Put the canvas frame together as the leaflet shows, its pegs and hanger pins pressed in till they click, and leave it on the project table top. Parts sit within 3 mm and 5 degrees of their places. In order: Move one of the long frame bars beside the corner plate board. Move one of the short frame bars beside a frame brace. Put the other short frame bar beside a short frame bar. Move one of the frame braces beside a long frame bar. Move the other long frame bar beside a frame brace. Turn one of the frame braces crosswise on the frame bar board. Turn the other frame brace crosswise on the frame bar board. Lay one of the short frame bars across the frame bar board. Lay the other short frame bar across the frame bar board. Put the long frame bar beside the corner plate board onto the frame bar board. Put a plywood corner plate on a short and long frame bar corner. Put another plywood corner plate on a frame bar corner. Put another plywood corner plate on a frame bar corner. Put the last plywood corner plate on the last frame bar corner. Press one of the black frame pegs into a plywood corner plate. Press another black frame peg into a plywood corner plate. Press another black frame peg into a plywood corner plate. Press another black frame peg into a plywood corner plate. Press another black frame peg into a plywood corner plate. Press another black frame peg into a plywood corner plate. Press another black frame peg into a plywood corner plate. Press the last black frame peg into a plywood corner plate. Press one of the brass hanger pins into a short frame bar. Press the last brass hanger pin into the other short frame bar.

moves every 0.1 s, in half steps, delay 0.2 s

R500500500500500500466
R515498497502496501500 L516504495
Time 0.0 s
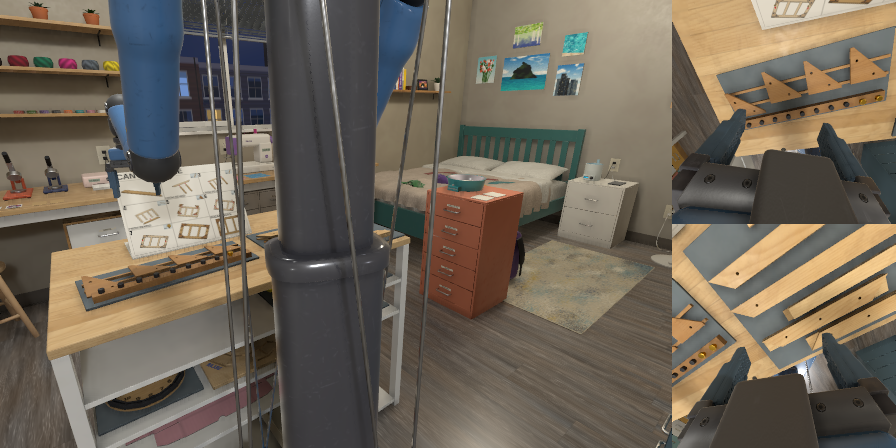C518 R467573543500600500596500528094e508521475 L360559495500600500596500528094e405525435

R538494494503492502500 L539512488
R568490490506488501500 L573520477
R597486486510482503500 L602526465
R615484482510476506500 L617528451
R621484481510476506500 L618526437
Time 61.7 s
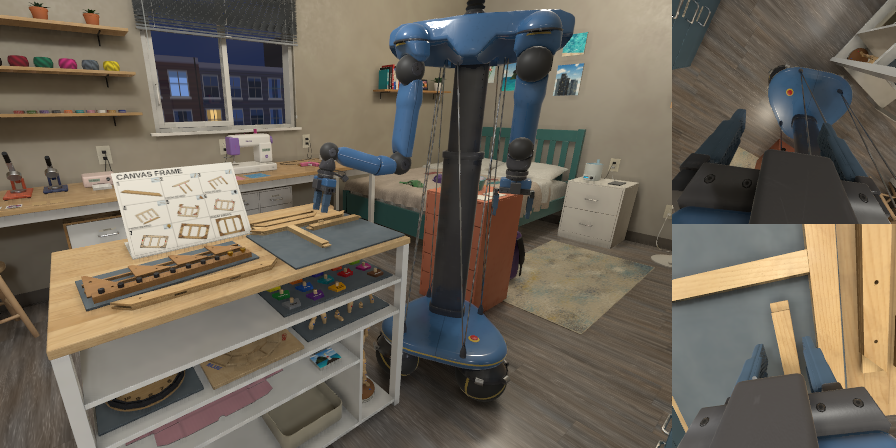C518 R484599591483598487440500580047e568556624 L654592548500600500409500541094e691547617

R500522500
R500546500
R502556501
R500556500
R500548500
R500534500
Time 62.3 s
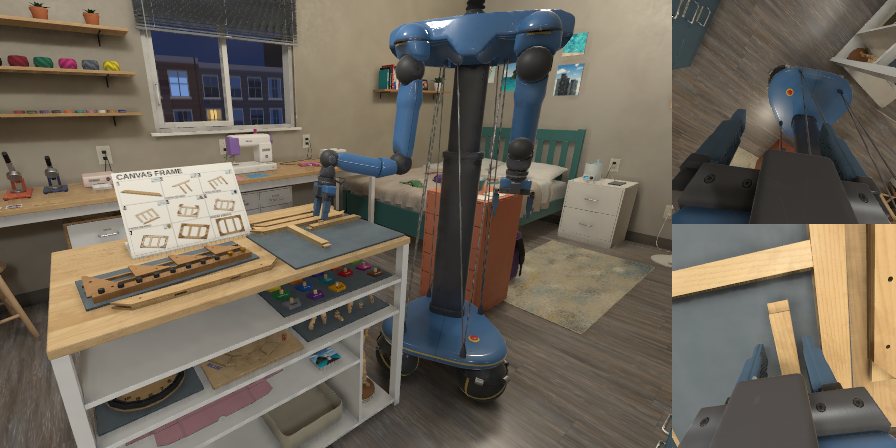C518 R484607591483598488440500580047e569556624 L654592548500600500409500541094e691547617

R500518500
hold
hold
R500498500501500498460
R500500500501500498460
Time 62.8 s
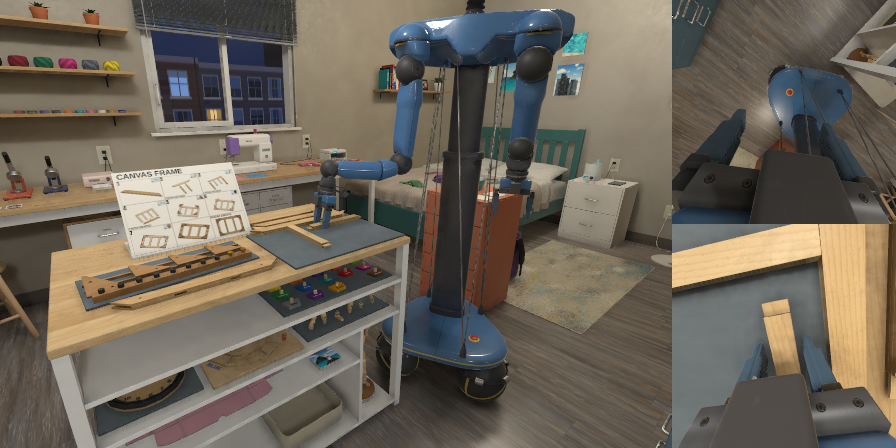C518 R484615590483598488440500580047e569556625 L654592548500600500409500541094e691547617

R500500500500500500460
hold
hold
R500498500500500500466
hold
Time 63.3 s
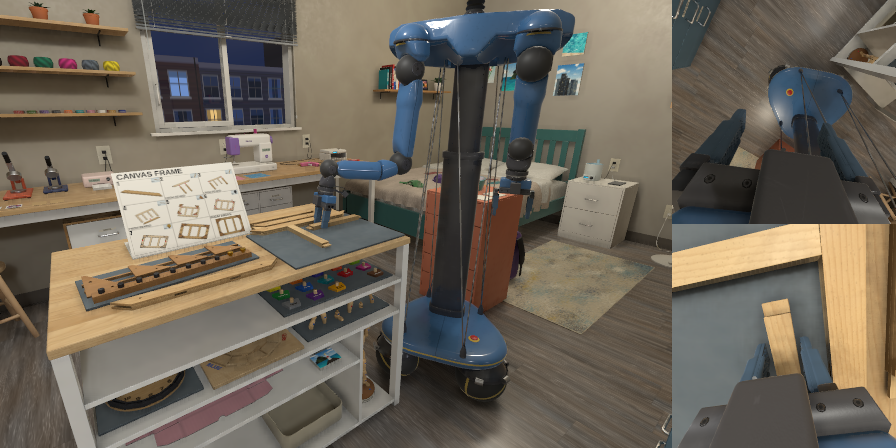C518 R484615590483598488440500580034e569556624 L654592548500600500409500541094e691547617

hold
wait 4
R500476500
R500450500500502500500
R503436504500514500500
R505436507500530500500
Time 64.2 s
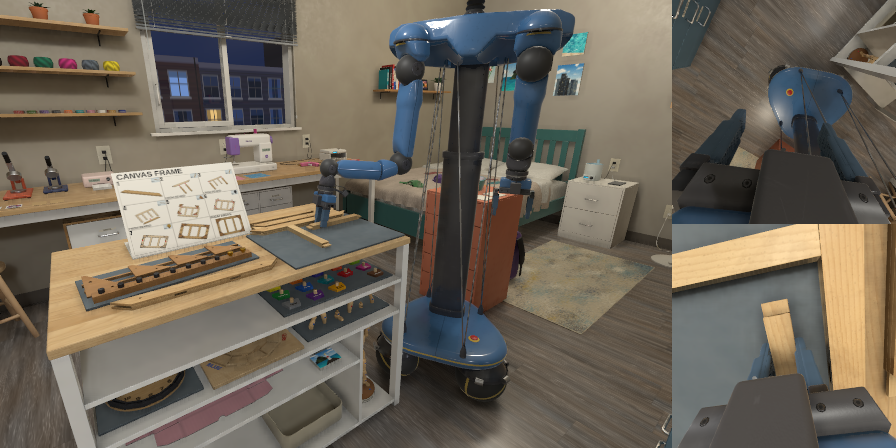C518 R484614590483598488440500580029e569556624 L654592548500600500409500541094e691547617

R507456508500544500500
R507480508500552500500
R507492508500554500500
R509494509500556500500
R510494510499556497500
